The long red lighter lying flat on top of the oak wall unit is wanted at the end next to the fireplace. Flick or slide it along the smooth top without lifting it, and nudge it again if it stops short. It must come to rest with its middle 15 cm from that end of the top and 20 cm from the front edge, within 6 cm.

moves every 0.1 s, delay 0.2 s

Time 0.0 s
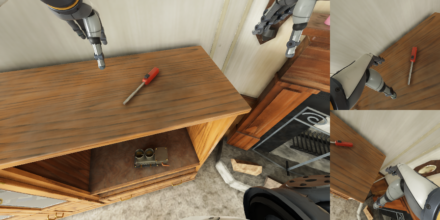C553 R567543337500600499475501597096t515488623i521606624m504606625r487607622l472604602e605521261 L458547335500600500525500403096t515512623i521394624m504394625r487393622l472396602e412526275

hold
R496502501
R490504503500499500500e499501506
R481508506500498500500e497498510
R472512508500497500500e494494513
R464515511500496500500e490488515
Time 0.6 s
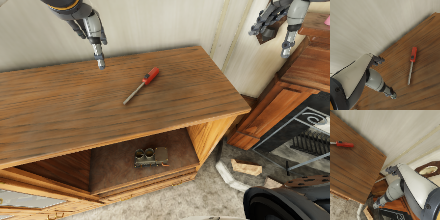C553 R563545339500600499474501596096t515488623i521606624m504606625r487607622l472604602e604521264 L458547335500600500525500403096t515512623i521394624m504394625r487393622l472396602e412526275

R456519513500495500500
R452521514500495500500
R452521514501495501500
R452522514501495501500
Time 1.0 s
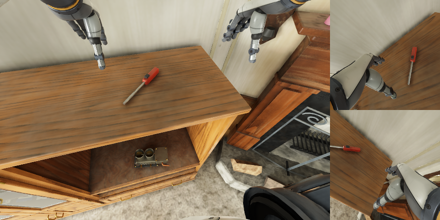C553 R546552344501600499468501595096t515488623i521606624m504606625r487607622l472604602e597512271 L458547335500600500525500403096t515512623i521394624m504394625r487393622l472396602e412526275

R453522513501495501500
R453523513501495501500
R452524514501495501500
R453525514501495501500e469503532
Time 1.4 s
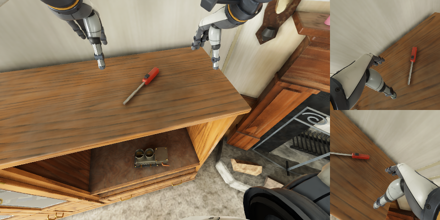C553 R526562349501600499461501592096t515488623i521606624m504606625r487607622l472604602e584505282 L458547335500600500525500403096t515512623i521394624m504394625r487393622l472396602e412526275

R455526513500495501500e474515534
R458526512500496501500e476520532
R463525511501496501500e475516526
R469522509501496501500
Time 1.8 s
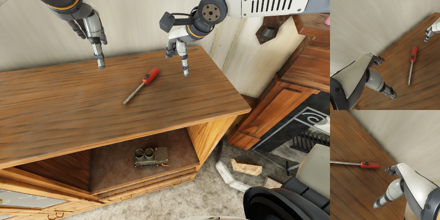C553 R507573355501600499454501589096t515488623i521606624m504606625r487607622l472604602e571509297 L458547335500600500525500403096t515512623i521394624m504394625r487393622l472396602e412526275

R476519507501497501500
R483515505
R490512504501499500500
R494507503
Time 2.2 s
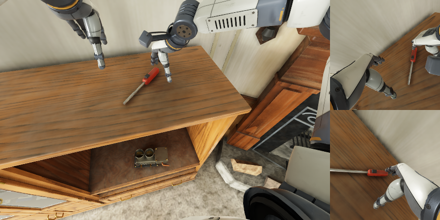C553 R496581358500600499450501587096t515488623i521606624m504606625r487607622l472604602e563513303 L458547335500600500525500403096t515512623i521394624m504394625r487393622l472396602e413526275

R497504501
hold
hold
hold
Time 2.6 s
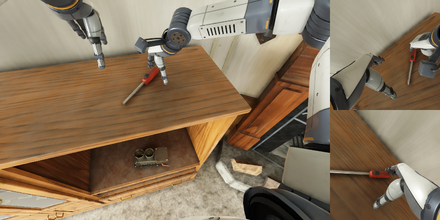C553 R494583359500600500450500587096t515488623i521606624m504606625r487607622l472604602e562516305 L458547335500600500525500403096t515512623i521394624m504394625r487393622l472396602e412526275

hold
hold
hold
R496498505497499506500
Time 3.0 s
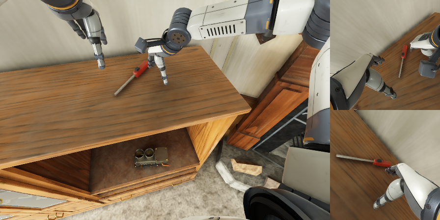C553 R494583359500600500450500587096t515488623i521606624m504606625r487607622l472604602e562516305 L458547335500600500525500403096t515512623i521394624m504394625r487393622l472396602e412526275

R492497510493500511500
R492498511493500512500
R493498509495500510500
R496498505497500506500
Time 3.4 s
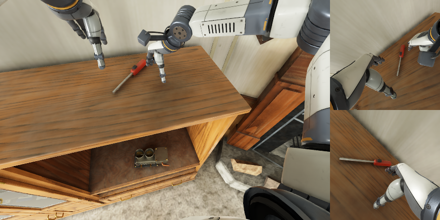C553 R492583361490599494450500586096t515488623i521606624m504606625r487607622l472604602e563519306 L458547335500600500525500403096t515512623i521394624m504394625r487393622l472396602e412526275

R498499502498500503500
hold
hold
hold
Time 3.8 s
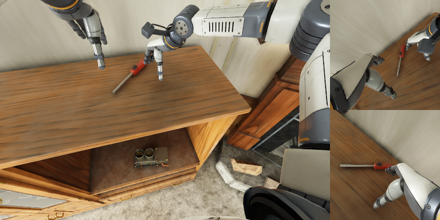C553 R490582363482598489449500586096t515488623i521606624m504606625r487607622l472604602e563523308 L458547335500600500525500403096t515512623i521394624m504394625r487393622l472396602e412526275

R506497499
R512492498 L500501501
R521488496 L502504505500502499500
R528484495 L504508510501504498500
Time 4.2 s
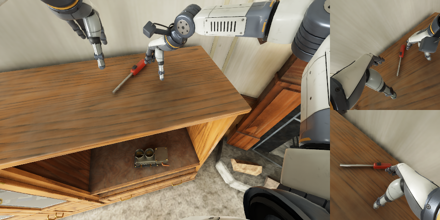C553 R492581363482598489449500586096t515488623i521606624m504606625r487607622l472604602e566522307 L458547336500600500525500403096t515512623i521394624m504394625r487393622l472396602e412526275

R536480494e528491482 L507514518502507497500
R541476491 L510520525502510496500
R543476489 L512526532503513495500
R545477488 L513530536504516494500
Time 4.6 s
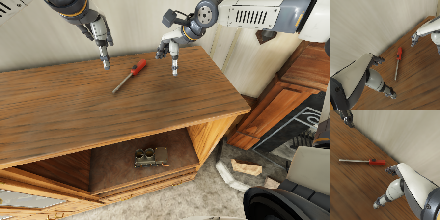C553 R507572359482598490449500586096t515488623i521606624m504606625r487607622l472604602e578520299 L461553343505600502515501401096t515512623i521394624m504394625r487393622l472396602e413531277

R544478488 L513533538504516494500
R544478487500500499500 L513534537504516494500
R544478486 L512534532504514494500
R544479485 L510532527504513495500
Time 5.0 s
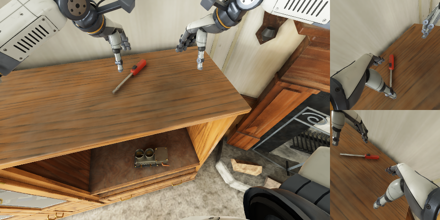C553 R523564354482598490449499586096t515488623i521606624m504606625r487607622l472604602e588521291 L467565357513599504495504400096t515512623i521394624m504394625r487393622l472396602e416539280

R544479485 L507528521503511496500
R545479485 L505523515503508496500
R545480484 L503517510502506497500
R544480483 L502512506502504498500
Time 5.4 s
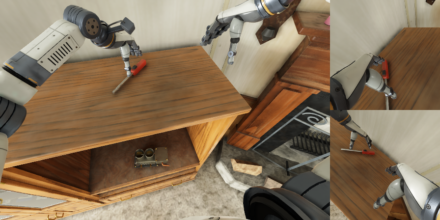C553 R544554347482598490449499586096t515488623i521606624m504606625r487607622l472604602e600527279 L471579368521598505476510403096t515512623i521394624m504394625r487393622l472396602e423550285

R539482485 L501507503501502499500
R533486487 L500504501
R525490490
R518492493
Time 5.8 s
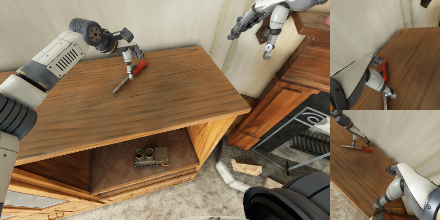C553 R561547341482598490449499586096t515488623i521606624m504606625r487607622l472604602e604533273 L472582370523597505472512405096t515512623i521394624m504394625r487393622l472396602e424552285

R511495496
R506497498
R503499499
hold
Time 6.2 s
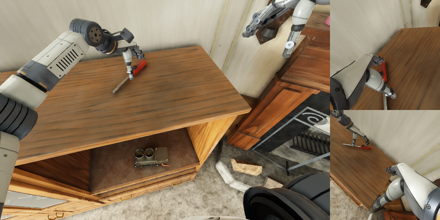C553 R566545338482598490449500586096t515488623i521606624m504606625r487607622l472604602e605534271 L472582370523597505472512405096t515512623i521394624m504394625r487393622l472396602e424552285

R500500500
hold
L500502501
L499508503
L499515504
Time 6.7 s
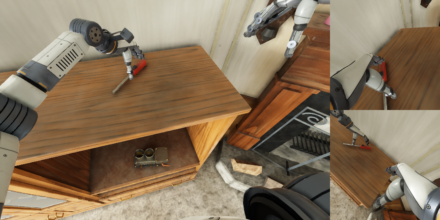C553 R566544338482598490449500586096t515488623i521606624m504606625r487607622l472604602e605534271 L471583370523597505473512405096t515512623i521394624m504394625r487393622l472396602e424552285

L499517503
L500514501
L500510499
L499510497e497502499
